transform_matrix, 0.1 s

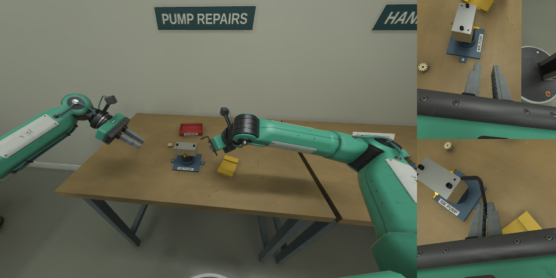R 579 -70 935, 53 37 -76, 52 -85 -5, 4. L 568 214 986, -14 -74 -65, -98 18 0, 18. Camera 141 -8 1322, 78 -7 -62, -9 -100 0
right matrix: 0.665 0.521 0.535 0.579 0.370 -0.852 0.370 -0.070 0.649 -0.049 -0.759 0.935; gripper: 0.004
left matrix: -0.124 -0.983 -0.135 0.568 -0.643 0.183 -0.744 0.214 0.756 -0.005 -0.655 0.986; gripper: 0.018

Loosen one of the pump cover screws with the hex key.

right matrix: 0.347 0.693 0.632 0.591 0.676 -0.651 0.344 -0.039 0.650 0.308 -0.695 0.955; gripper: 0.000
